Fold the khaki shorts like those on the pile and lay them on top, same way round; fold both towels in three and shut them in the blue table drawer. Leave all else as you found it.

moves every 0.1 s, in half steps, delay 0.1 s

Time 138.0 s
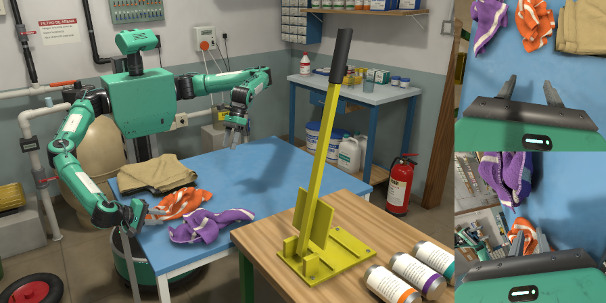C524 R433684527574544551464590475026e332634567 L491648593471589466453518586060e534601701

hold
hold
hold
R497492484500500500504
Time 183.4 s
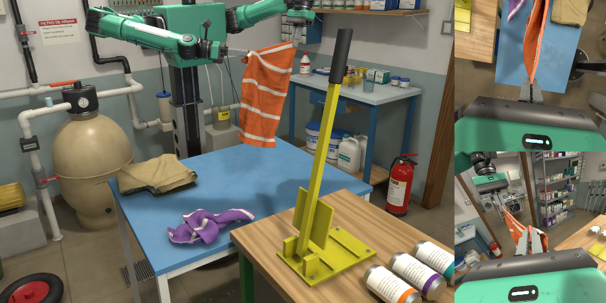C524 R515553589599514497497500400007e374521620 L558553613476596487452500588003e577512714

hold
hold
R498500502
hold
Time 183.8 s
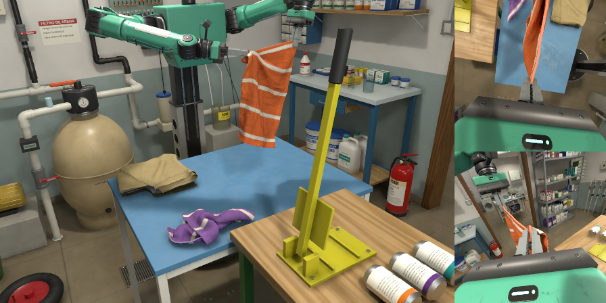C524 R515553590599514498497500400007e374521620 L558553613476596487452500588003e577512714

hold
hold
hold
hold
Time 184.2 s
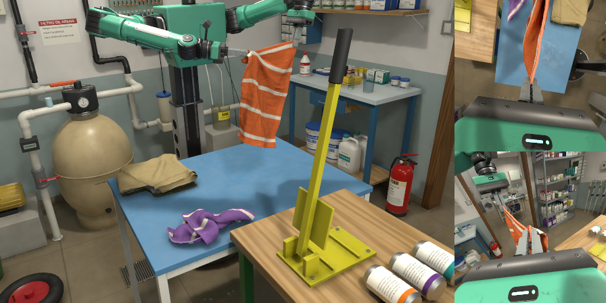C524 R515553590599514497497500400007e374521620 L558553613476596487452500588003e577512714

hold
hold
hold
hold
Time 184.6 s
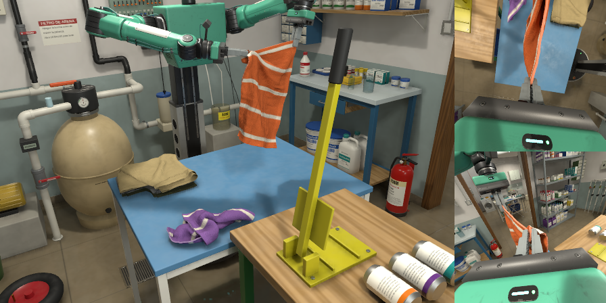C524 R515553590599514497497500400007e374521620 L558553613476596487452500588003e577512714

hold
hold
hold
hold
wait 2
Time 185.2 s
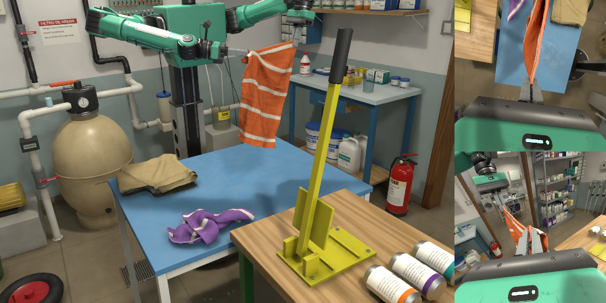C524 R515553590599514498497500400007e374521620 L558553613476596487452500588003e577512714

hold
R497508507500496498500 L493486506499500496500
R496522511500492498500 L485474505498500492500
R495536515499486496500 L475462505495500487500
R496544519499484496500 L468456504494500483500
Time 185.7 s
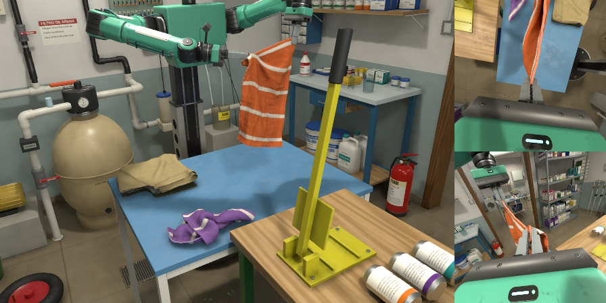C524 R515556591599513501501500400006e374523620 L556549613480597486452503587003e577510714

R501550524499482496500 L464454505494500481500e478462494
R506548527499482496500 L466456505496500480500e472458493
R518546529501482496500 L470458504496498480500
R529538533501484496500 L474464503496498482500
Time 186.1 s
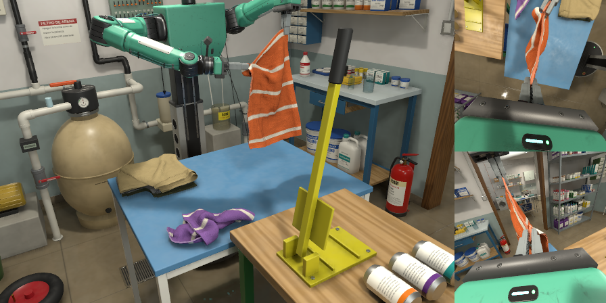C524 R516566595599509514514500401006e377529618 L549540614494598482452513587003e573501715

R536534536500488498500 L478470504497498484500
R538530535500490498500 L483474506498498488500
R530522529500492500500 L487478505498498490500
R521514522500494500500 L491482504499500494500
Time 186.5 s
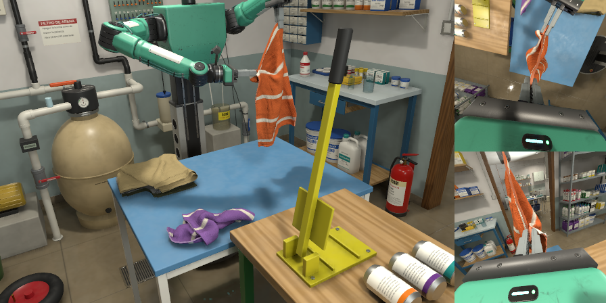C524 R524573602597506523523500403006e386535617 L545535614505598481453519586003e569496714

R509510513 L495488505
L499492504498500498500
hold
hold
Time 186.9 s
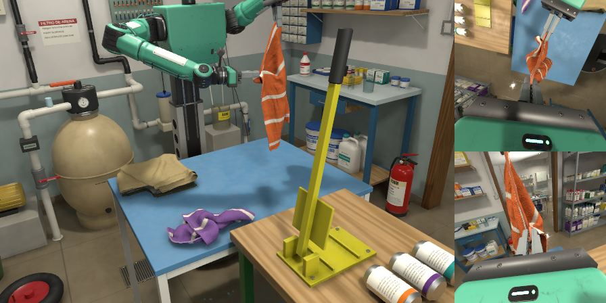C524 R526575604597506525525500403006e389537617 L544534614507598480453521586003e568494714

hold
R498502500498500502503
hold
R496502501500500502513 L499494504
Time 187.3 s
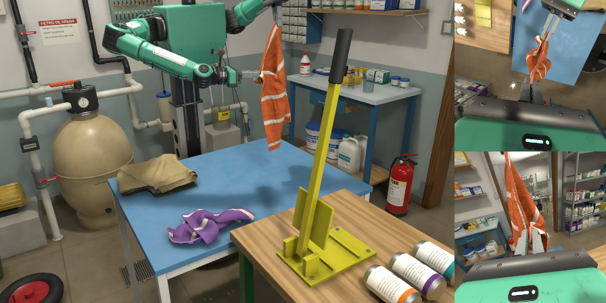C524 R526575604597506525525500403009e389537617 L544534614507598480453521586003e568494714

hold
hold
hold
R501496504498500500515
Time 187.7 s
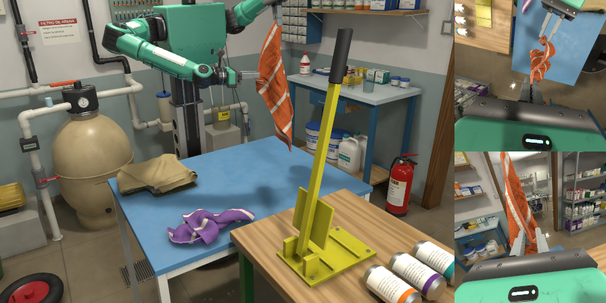C524 R525575603597507525525500403023e389536617 L544534614507598480453521586003e568494714

hold
R501496504500500500500
R499498504
R496498503500500500512
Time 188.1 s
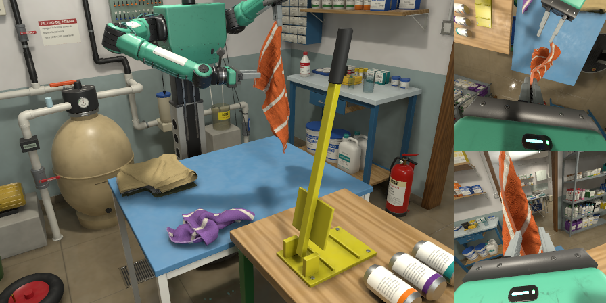C524 R526575603596507525525500403038e389536617 L544534614507598480453521586003e568494714

R492500502
R482502500500500502500
R462508495498500502500
R447510490498500502500
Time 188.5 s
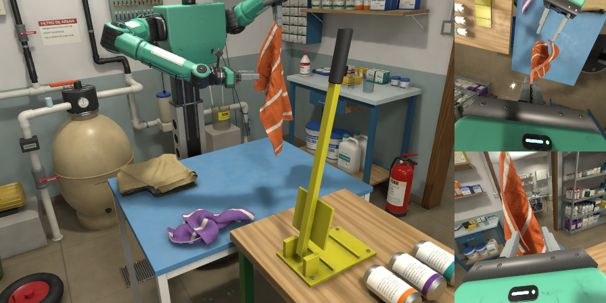C524 R523576603596508525525500403050e387536617 L544534614507598480453521586003e568494714

R441514490499500504500
R441518490
R443526491499500504500
R450534494499500504500
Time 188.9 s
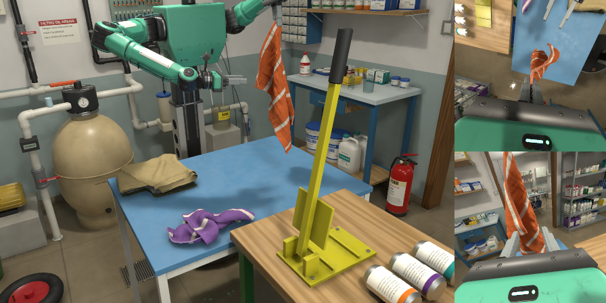C524 R510580600596510525525500403050e379535618 L544534614507598480453521586003e568494714

R460542496499500504500
R469546498499500504500
R480538500
R490526502
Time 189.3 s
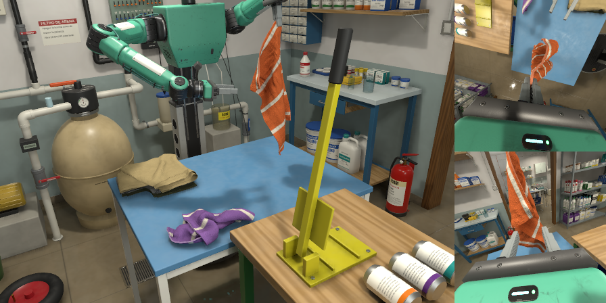C524 R502589598596513525525500403050e373537619 L544534614507598480453521586003e568494714

R496510503
hold
hold
R501498504
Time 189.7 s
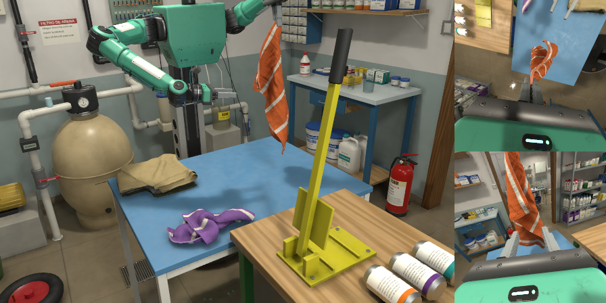C524 R501591598596513525525500403050e373539619 L544534614507598480453521586003e568494714

hold
hold
R505498505
hold
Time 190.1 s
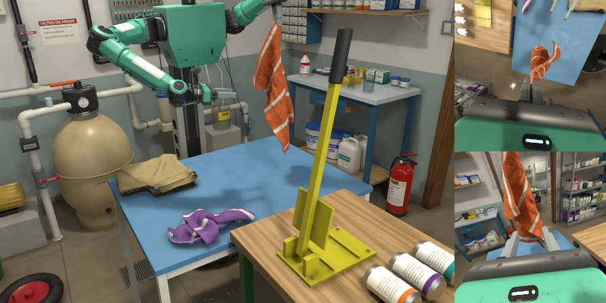C524 R502592598596513525525500403050e373539619 L544534614507598480453521586003e568494714

hold
hold
hold
hold
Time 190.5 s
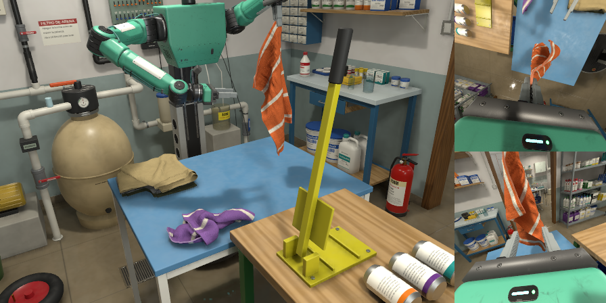C524 R502592598596513525525500403050e374539619 L544534614507598480453521586003e568494714

hold
hold
hold
hold
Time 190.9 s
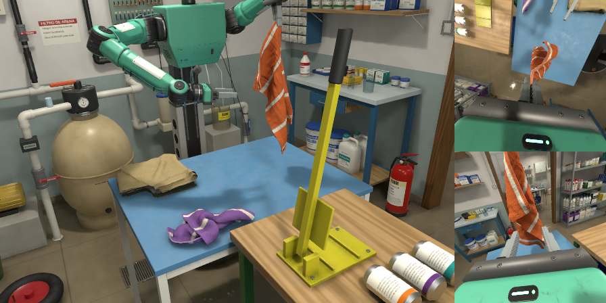C524 R502592598596513525525500403050e374539619 L544534614507598480453521586003e568494714

hold
hold
hold
hold
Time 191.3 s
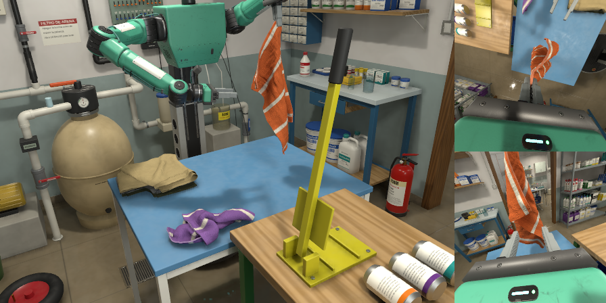C524 R502592598596513525525500403050e374539619 L544534614507598480453521586003e568494714

hold
hold
hold
hold
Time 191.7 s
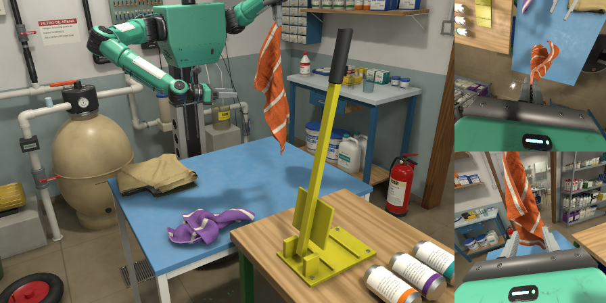C524 R502592598596513525525500403050e374539619 L544534614507598480453521586003e568494714

hold
hold
hold
hold
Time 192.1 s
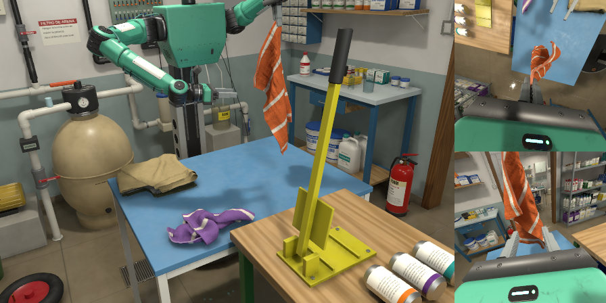C524 R502592598596513525525500403050e374539619 L544534614507598480453521586003e568494714

hold
hold
hold
hold
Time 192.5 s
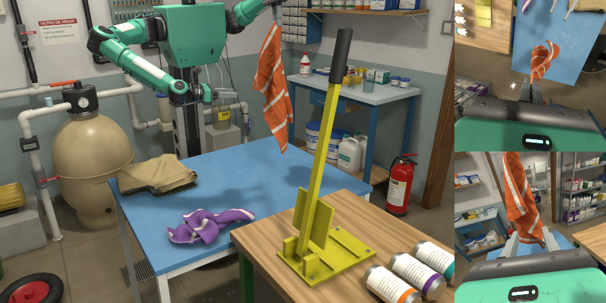C524 R502592598596513525525500403050e374539619 L544534614507598480453521586003e568494714

hold
hold
hold
hold
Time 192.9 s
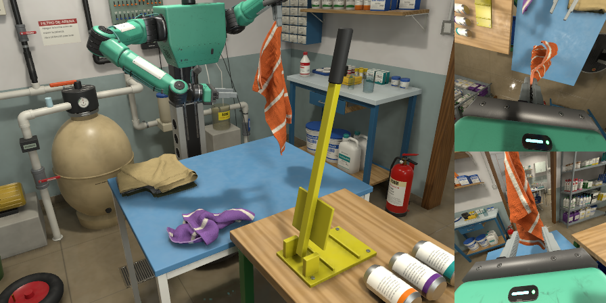C524 R502592598596513525525500403050e374539619 L544534614507598480453521586003e568494714

hold
hold
hold
hold
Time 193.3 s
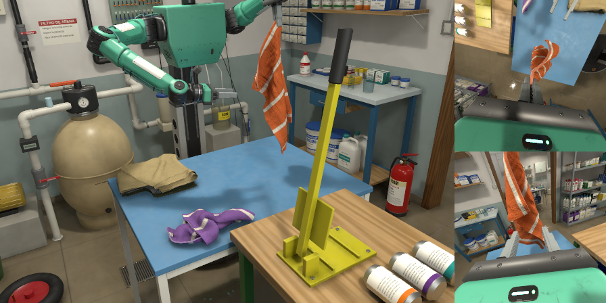C524 R502592598596513525525500403050e374539619 L544534614507598480453521586003e568494714

hold
hold
hold
hold
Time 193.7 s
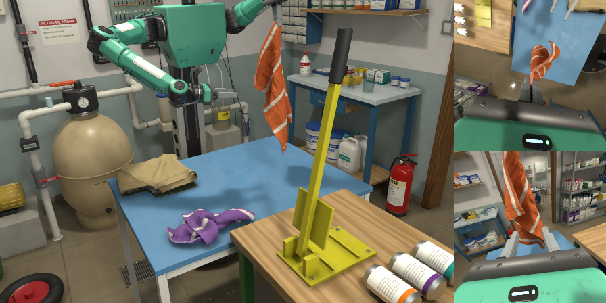C524 R502592598596513525525500403050e374539619 L544534614507598480453521586003e568494714

hold
hold
hold
hold
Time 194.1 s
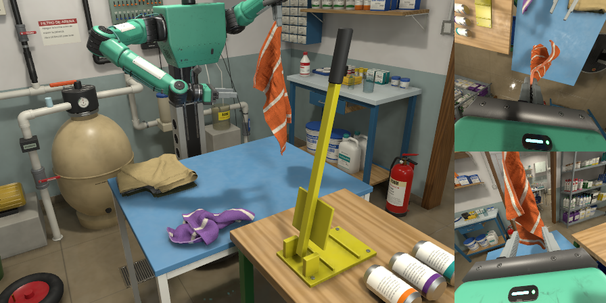C524 R502592598596513525525500403050e374539619 L544534614507598480453521586003e568494714

hold
hold
hold
hold
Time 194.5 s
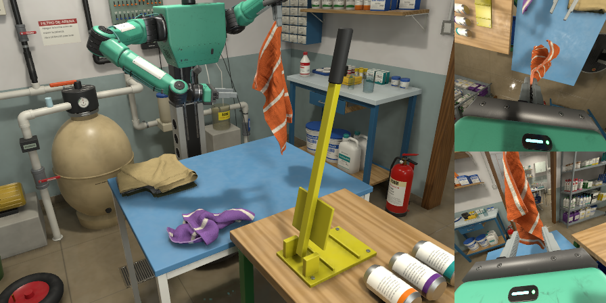C524 R502592598596513525525500403050e374539619 L544534614507598480453521586003e568494714

hold
hold
hold
hold
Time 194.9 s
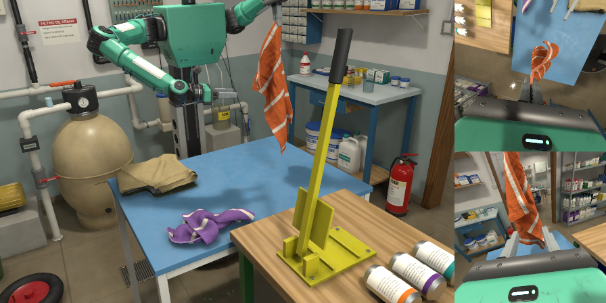C524 R502592598596513525525500403050e374539619 L544534614507598480453521586003e568494714

hold
hold
hold
hold
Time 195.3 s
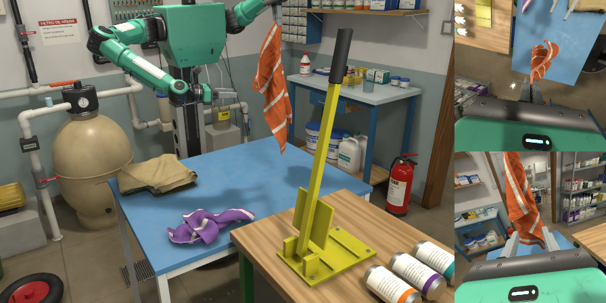C524 R502592598596513525525500403050e374539619 L544534614507598480453521586003e568494714

R501498506 L501498504500506500500
R502498508500498500500 L501498504502512500500
R504498509 L501498504504518499500
R506498509500496500500 L501498504504522499500
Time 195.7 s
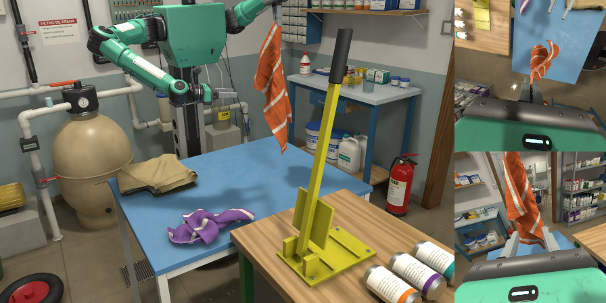C524 R502592599596513526526500403050e374539619 L544534614506598481458520589003e568494714

R506500511 L501500504504526499500
R504500511500496500497 L499498504504526501500
R504500511 L499498504504526501500e492504489
R504498511500498500500 L499498504504524499500
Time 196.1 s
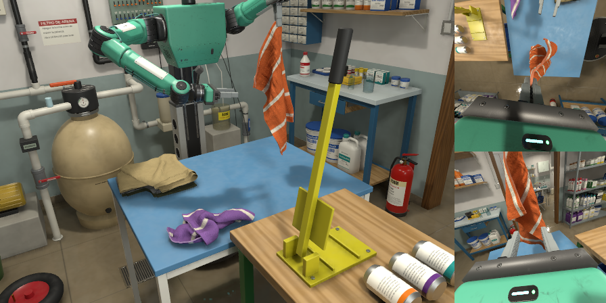C524 R503592601595513528528500404047e375539618 L544534614502599484478517596003e568496712

R504498511500498500500 L499498504504524499500
R504498511500496500500 L499498504504526499500
R504500511 L501498504504526499500
R506500511500496498500 L501498504504524499500
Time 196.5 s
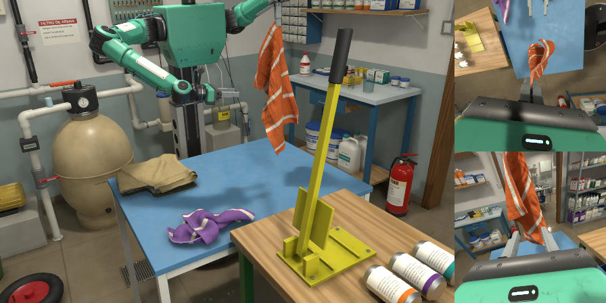C524 R504592602594513530530501405047e376539618 L543534614500599486494514599003e567497711

R504500511 L499498504504524499500
R504500511500498500497 L499498504504526499500
R504500511500496500497 L501498506504526499500
R504498511 L501498506504524499500
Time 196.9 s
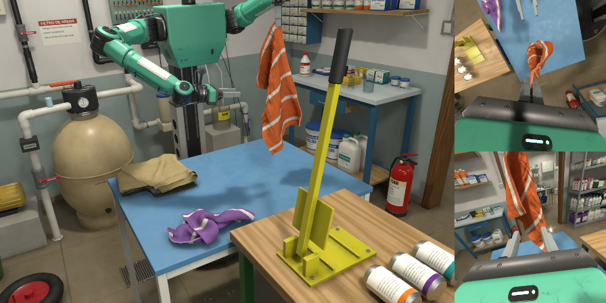C524 R505593604594512532532500405044e377539618 L543534614499599489512511599003e566498710

R504500511500498500500 L501498504504524499500
R504498511500498500500 L499498504504526499500
R504500511500496500500 L499498504504526499500e485502485
R504498511 L501500504504526499500
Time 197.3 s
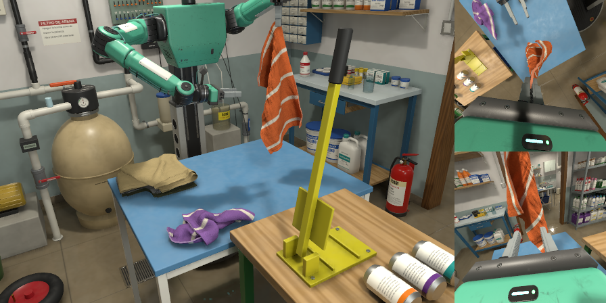C524 R506593606593512535535500406044e379539618 L543534614497600493532508594003e565499708

R504500511500496498500 L501498506504524499500
R504498511500496498497 L501498506504524499500
R506500511 L501498504506526499500
R506498509500498500500 L501498504506526499500
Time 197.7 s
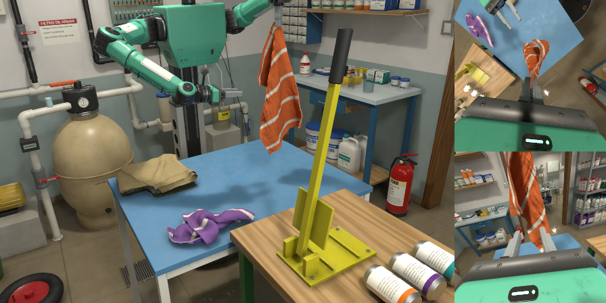C524 R507593608592511537537500407041e380540618 L544534614497600497549504587003e563500706

R504500509500496500500 L499498504504524499500
R504500511 L501498506504524499500
R504498511500498500500 L501498506504526499500
R504498511500496500500 L501498506504524499500
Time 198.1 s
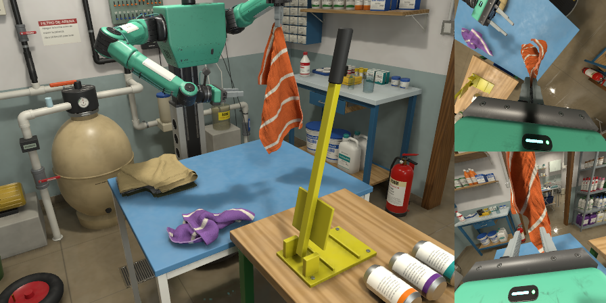C524 R508594609592511538539500408041e381540617 L544534614497600500563502578003e562501704

R504498509 L501498504502520500500
R504500507 L499498504502514500500
hold
hold
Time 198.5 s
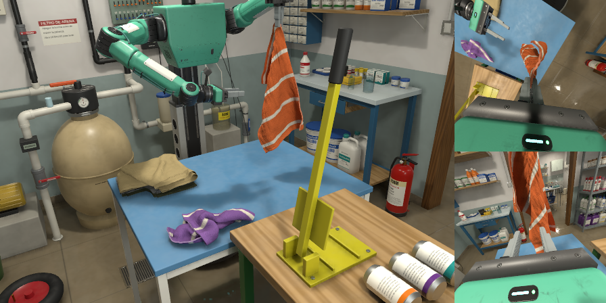C524 R509594610591511540540500408041e382540617 L544534614498600503572500569003e560502703

hold
hold
hold
L503498505e493498495
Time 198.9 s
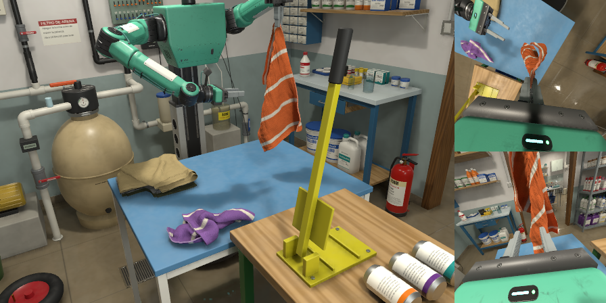C524 R508594610591511540540500408041e382540617 L544534614498600503572500569003e560502703

L506500507e495498497
L504498507500502500500
hold
hold
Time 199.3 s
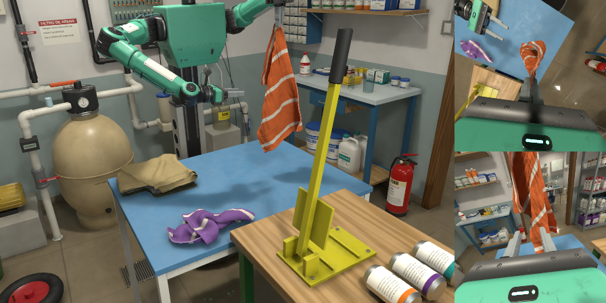C524 R508594610591511540540500408041e382540617 L544534614498600503572500569003e561501703

hold
hold
hold
hold
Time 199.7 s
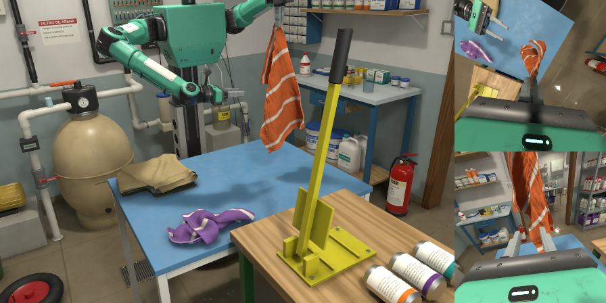C524 R508594610591511540540500408041e382540617 L544534614498600503573500569003e560501703

hold
hold
hold
hold
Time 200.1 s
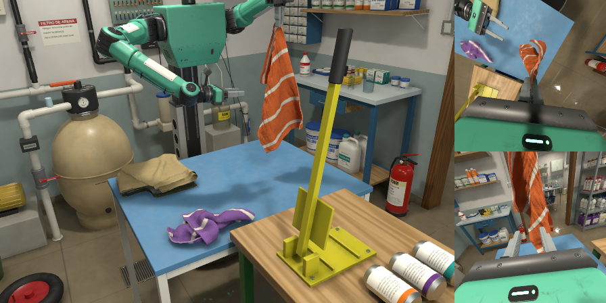C524 R508594610591511540540500408041e382540617 L544534614498600503573500569003e560501703

hold
hold
hold
hold
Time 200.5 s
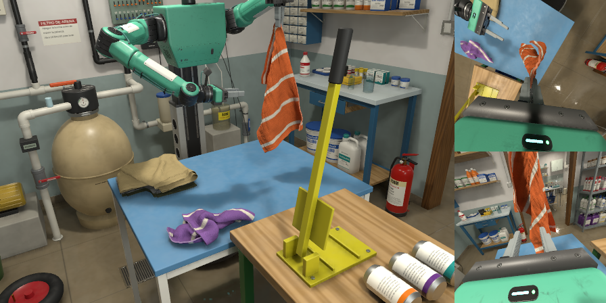C524 R508594610591511540540500408041e382540617 L544534614498600503573500569003e560501703

hold
hold
hold
hold
